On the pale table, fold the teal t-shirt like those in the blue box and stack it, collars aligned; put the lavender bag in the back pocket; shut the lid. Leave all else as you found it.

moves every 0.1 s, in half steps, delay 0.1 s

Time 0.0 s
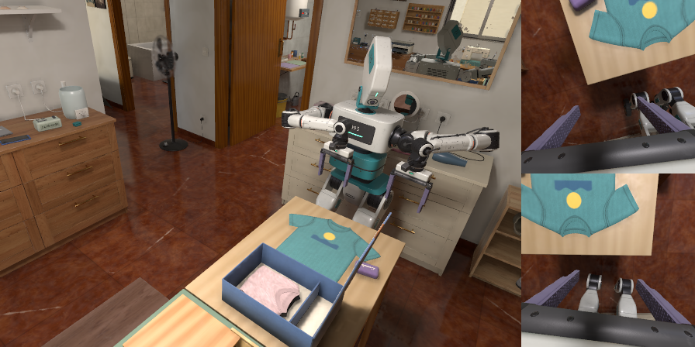C530 R598694583500600500428500569128e546640636 L664692537500600500428500569128e737621555

hold
B500500498
B500500492
B500500483
B500500475
B500500467
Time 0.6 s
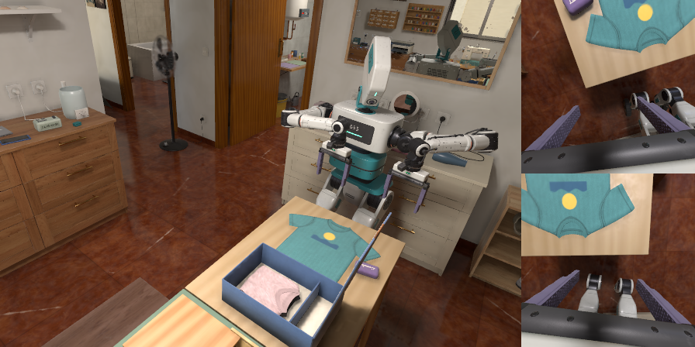C530 R594694586500600500431500572128e546640641 L658692536500600500431500572128e732621551

L498500499 B500500460
R499500502 B500500453
B500500447
L499500502 B500500441
B500500435
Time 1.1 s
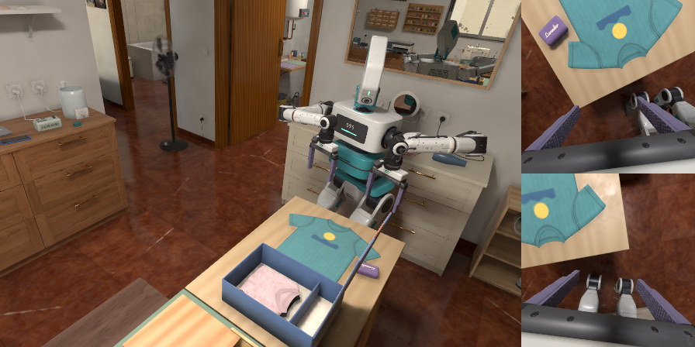C530 R583694596500600500444500583128e544640656 L638692537500600500444500583128e716620541

B500500431
R497500501 B500500427
B500500424
B500500422
L498500499 B500500421
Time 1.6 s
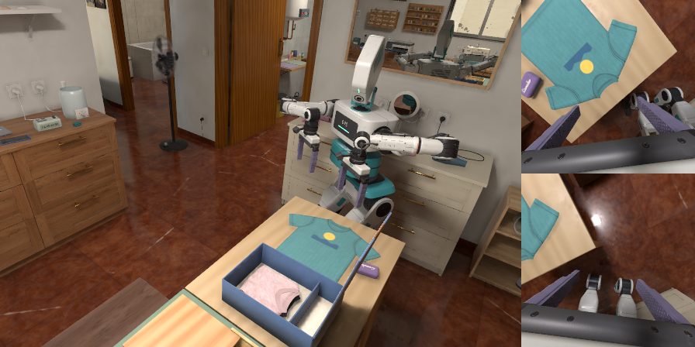C530 R567694621500600500472500596128e549640693 L601692548500600500472500596128e673620526

B500500420
B500500420
B500500421
B500500424
B500500427
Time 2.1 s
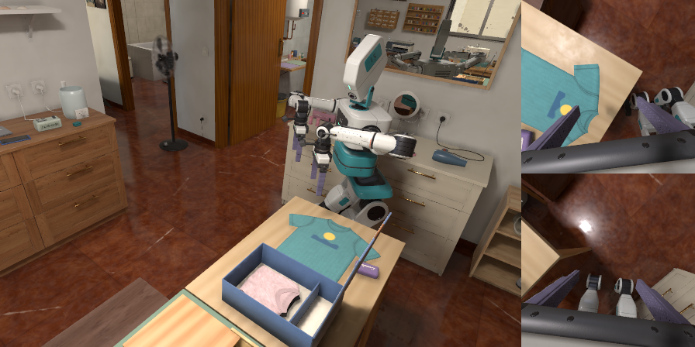C530 R560694649500600500503500600128e565640723 L570692568500600500503500600128e632620527

B500500430
B500500434
B500500440
R501500498 B500500446
B500500452
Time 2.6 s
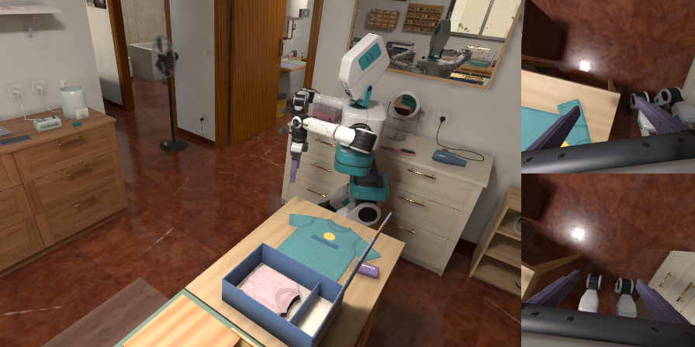C530 R561694672500600500527500596128e583640742 L550692592500600500527500596128e600620536

B500500458
L503500499 B500500465
B500500473
B500500482
B500500490
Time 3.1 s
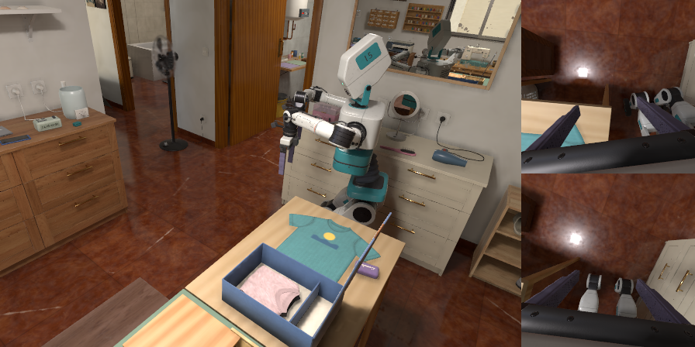C530 R563694683500600500538500592128e593640749 L543692604500600500539500592128e587620542

R499500497 L499500497 B501500497
B505500500
B512500500
B520500500
B527500500
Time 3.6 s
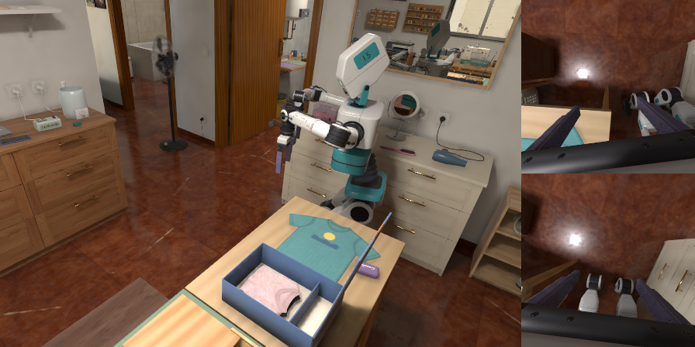C530 R559693685500600500539500592128e590640752 L538692607500600500540500592128e581621545

B533500500
B538500501
B544500501
B550500500
B555500500
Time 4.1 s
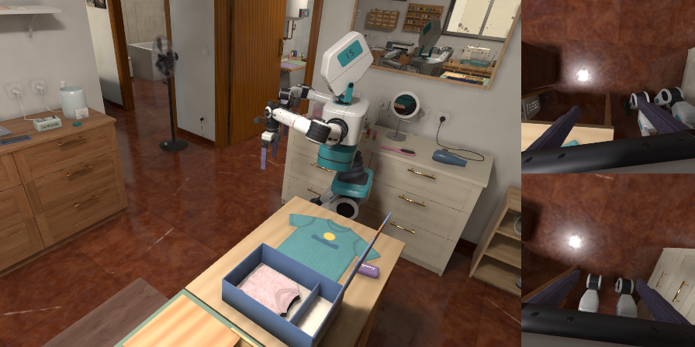C530 R538693694500600500539500592128e569640761 L518692616500600500539500592128e560621554

B559500500
B562500501
B565500501
B567500501
B569500500
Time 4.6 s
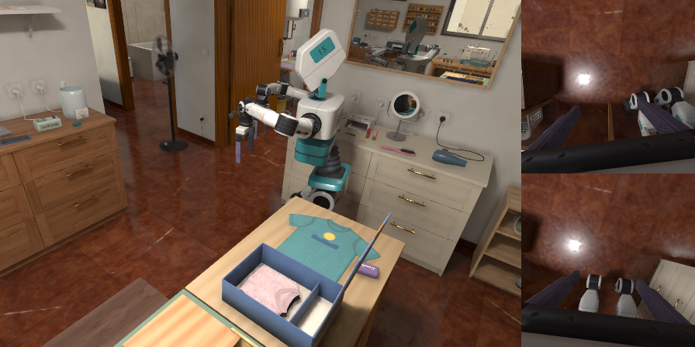C530 R505694708500600500539500592128e536640774 L485692629500600500539500592128e528621568

B570500500
B570500501
B569500501
B568500501
B566500500
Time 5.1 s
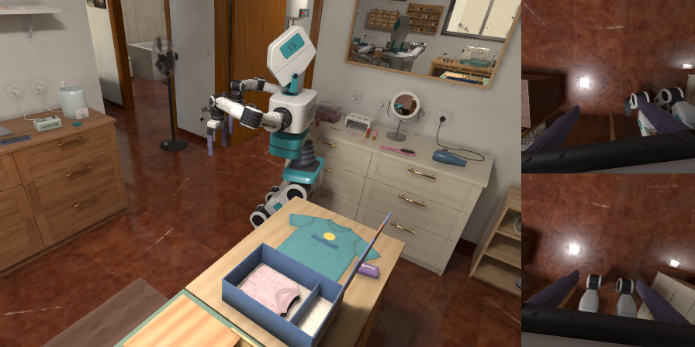C530 R472694721500600500539500592128e507640787 L453692643500600500539500592128e499621580

B563500500
B560500501
B556500501
B551500500
B546500500
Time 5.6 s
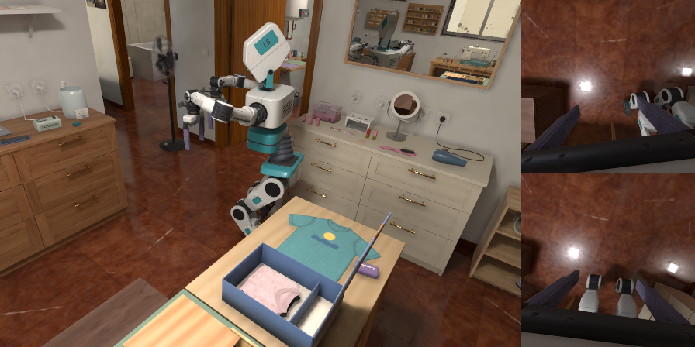C530 R439694735500600500539500592128e470640802 L419692657500600500539500592128e462621595

B541500500
B535500500
B529500501
B522500501
B515500500
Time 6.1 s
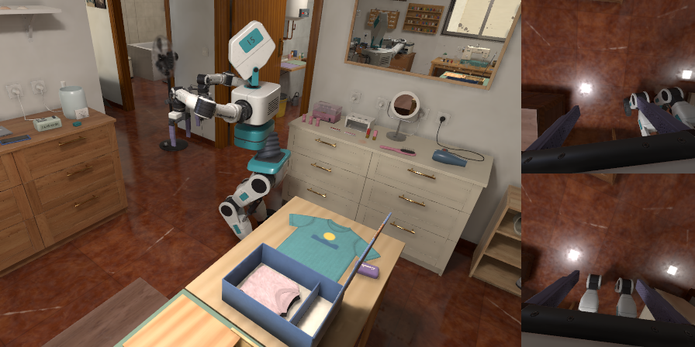C530 R422694742500600500539500592128e455640809 L403692664500600500539500592128e447621602

B508500500
hold
B502500503
B504500507
B506500511
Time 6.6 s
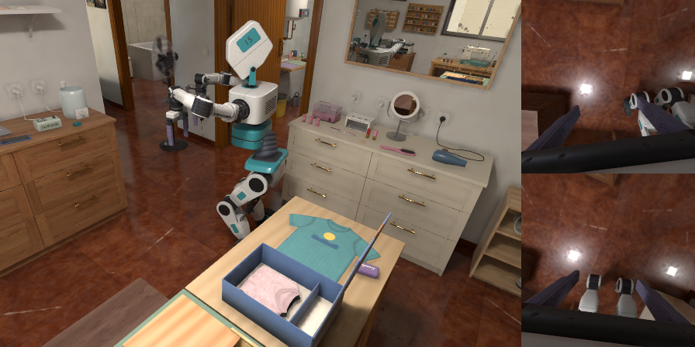C530 R419694743500600500538500593128e449640810 L400692664500600500538500593128e444621603

B508500515
B510500518
B513501522
L500500500 B515501526
B516500530
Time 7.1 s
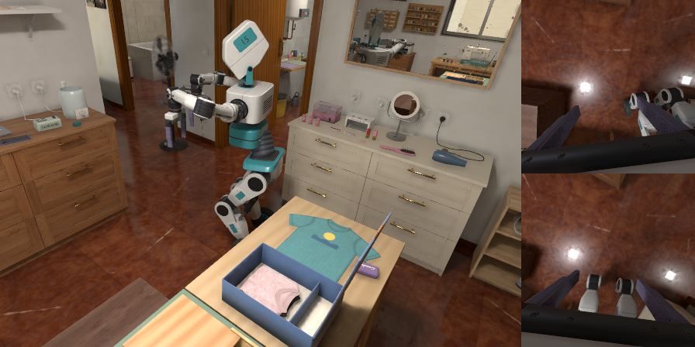C530 R413694738500600500531500595128e440640808 L399692659500600500531500595128e446621601

B518500533
B520501537
B522501540
B524501543
B525501546
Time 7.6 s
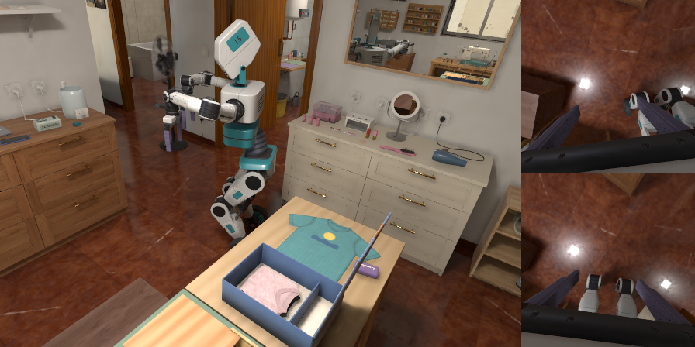C530 R400694728500600500518500598128e419640801 L398692647500600500518500598128e453621597

L501500498 B527501550
R501500498 B529501553
B531502556
B532502559
B533502562
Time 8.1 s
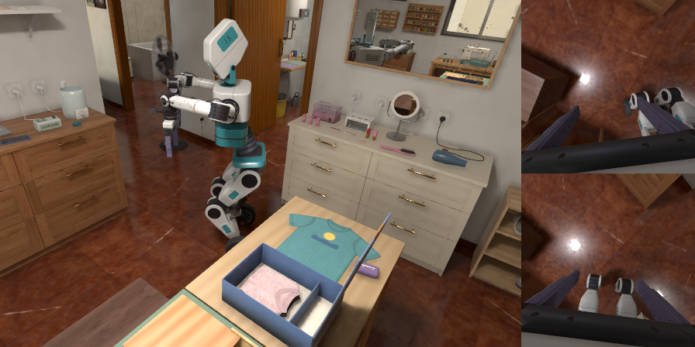C530 R385694710500600500497500600128e389640786 L400692631500600500497500600128e463621592

B535502564
B536502566
B537502569
B539503571
B540503573
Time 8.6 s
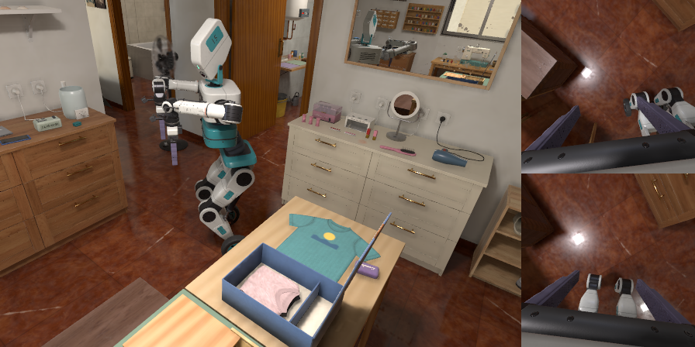C530 R372693681500600500469500595128e351640751 L408692609500600500469500595128e481621590

B541503575
B542503577
R501500498 B543503578
B543503579
B544503581
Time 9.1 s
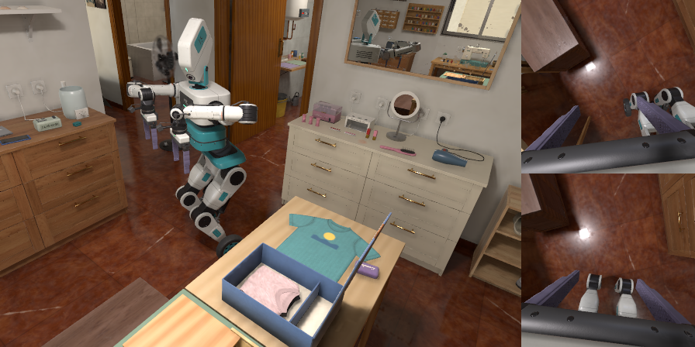C530 R366694650500600500445500583128e330640718 L421692591500600500445500583128e494621592

B545503583
B545504583
B545504583
B546504584
L502500501 B546503585
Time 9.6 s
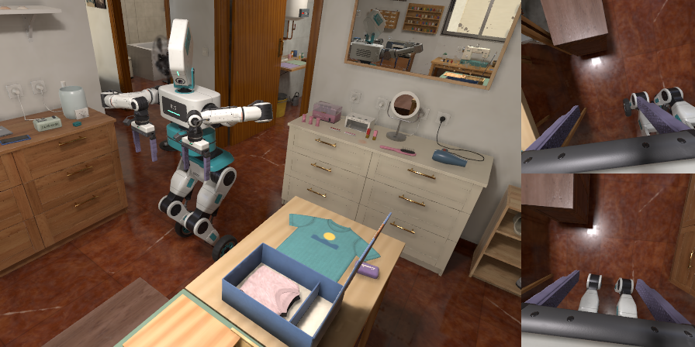C530 R371694614500600500421500561128e315640667 L442692575500600500421500561128e511621600

B546503586
B546504585
B547504585
B547504585
B546503585
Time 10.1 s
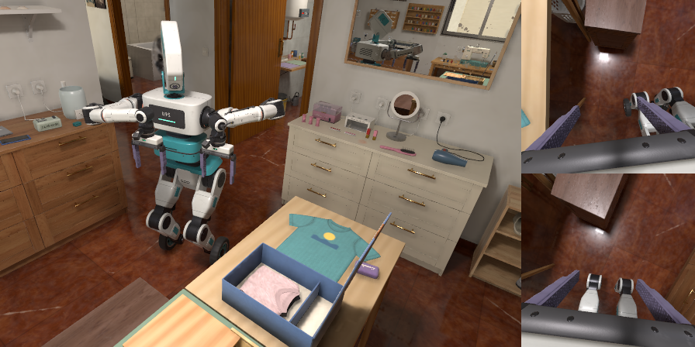C530 R388694580500600500405500532128e318640612 L467692567500600500405500532128e525621613

B545503584
B545504583
B545504582
B544503581
B543503579
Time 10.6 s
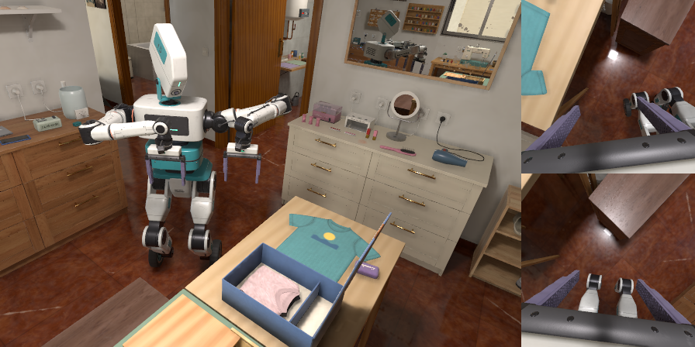C530 R417694552500600500400500496128e343640552 L496692568500600500400500497128e534621633

B542503578
B542503576
B541503575
B540503573
B538502571
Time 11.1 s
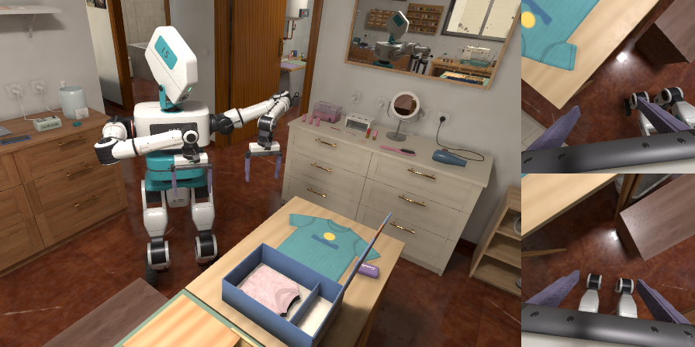C530 R445694539500600500405500470128e370640523 L517692575500600500405500470128e536621646

B537502569
L500500500 B536502566
R500500500 B535502563
B533502561
B532502559
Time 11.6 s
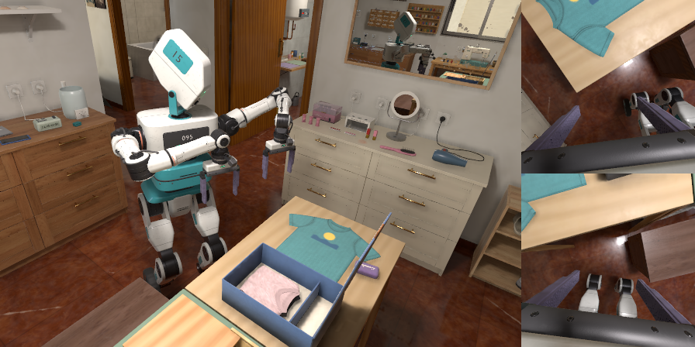C530 R473694534500600500416500446128e406640498 L534692587500600500416500446128e534621661

B530502556
B529501553
B527501549
B525501546
L500500500 B523501543
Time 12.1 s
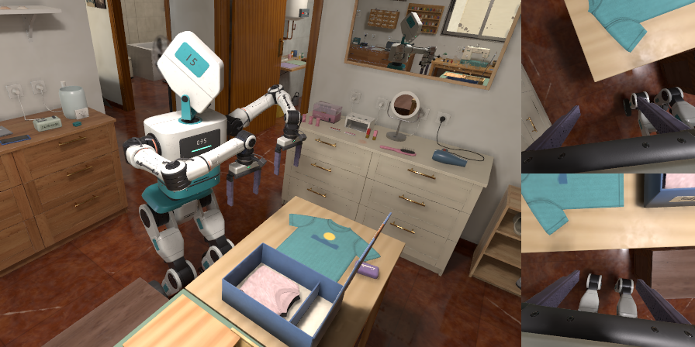C530 R499694535500600500430500429128e445640485 L546692601500600500430500429128e529621674

B522501540
R498500499 B520501536
B518500533
L500500500 B516500530
B514500526
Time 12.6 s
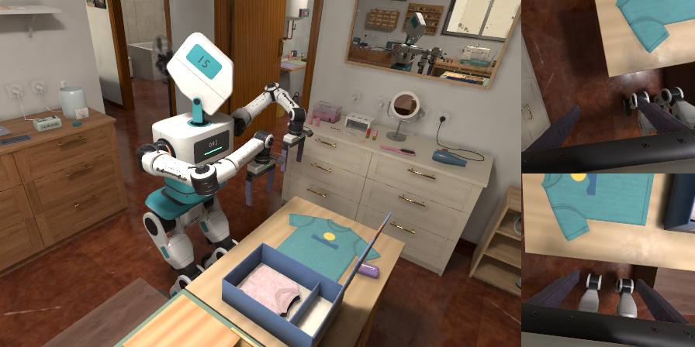C530 R513694539500600500439500420128e464640482 L551692610500600500439500420128e526621680

B512501521
B510500518
R501500498 L499500497 B508500515
L499498497 B506500511
B503500506
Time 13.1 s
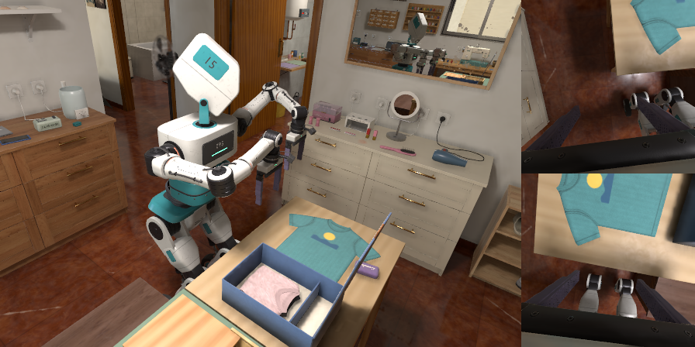C530 R521694541500600500446500416128e478640481 L554692615500600500445500416128e523621683

B501500503
hold
hold
R500500500
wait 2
B503500499
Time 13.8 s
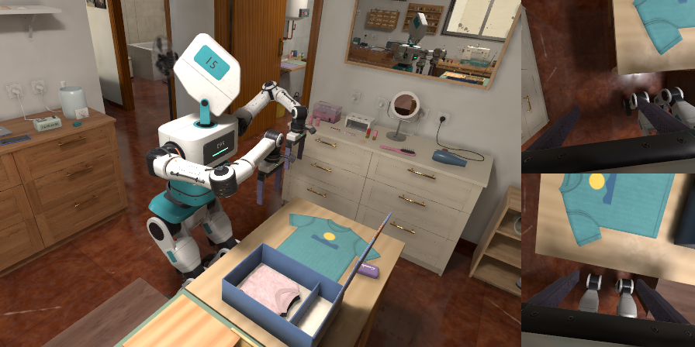C530 R522694542500600500446500416128e480640481 L554692615500600500446500416128e522620683

B513500497
B528500495
B542500492
B551500490
B552499490
